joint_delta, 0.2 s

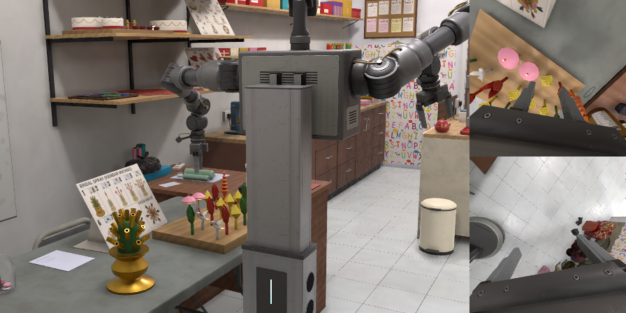R joints 128 38 -130 116 -68 1 111, 527 -343 503, 29 -16 -94, 72 -62 33, 110. L joints 89 72 -125 76 -55 8 27, 403 648 247, 0 0 -100, 94 34 0, 49. Torso joints 932. Base. Camera -1627 -717 769, 85 49 -19, 50 -87 -2

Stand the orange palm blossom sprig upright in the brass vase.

R494496499487503503492500 L496492501491501504506500 B541500500
